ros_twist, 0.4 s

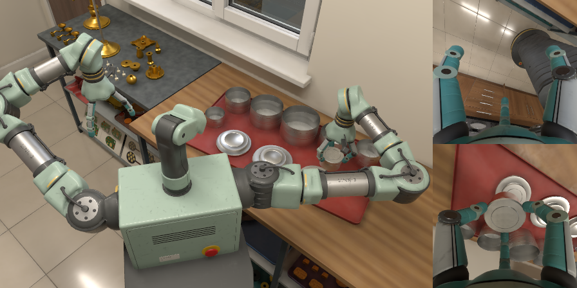R 239 -540 969, 0 0 -100, 73 68 0, 68, tips 0 -42 146, 37 21 146, -37 21 146. L 413 186 1116, 0 0 -100, 0 -100 0, 142, tips 0 82 147, 71 -41 147, -71 -41 147. Base. Camera -515 11 1919, 67 -13 -73, -19 -98 0

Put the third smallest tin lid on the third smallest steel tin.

right_twist: {linear: {x: -0.003, y: -0.002, z: 0.000}, angular: {x: 0.00, y: 0.00, z: 0.00}}
right_gripper: {position: 0.053}
right_thumb: {thumb_x: 0.000, thumb_y: 0.000, thumb_z: 0.000}
right_index: {index_x: 0.000, index_y: 0.000, index_z: 0.000}
right_middle: {middle_x: 0.000, middle_y: 0.000, middle_z: 0.000}
left_twist: {linear: {x: -0.004, y: -0.002, z: 0.002}, angular: {x: 0.00, y: 0.00, z: 0.00}}
left_gripper: {position: 0.142}
left_thumb: {thumb_x: 0.000, thumb_y: 0.000, thumb_z: 0.000}
left_index: {index_x: 0.000, index_y: 0.000, index_z: 0.000}
left_middle: {middle_x: 0.000, middle_y: 0.000, middle_z: 0.000}
cmd_vel: {linear: {x: 0.023, y: 0.018}, angular: {z: 0.141}}
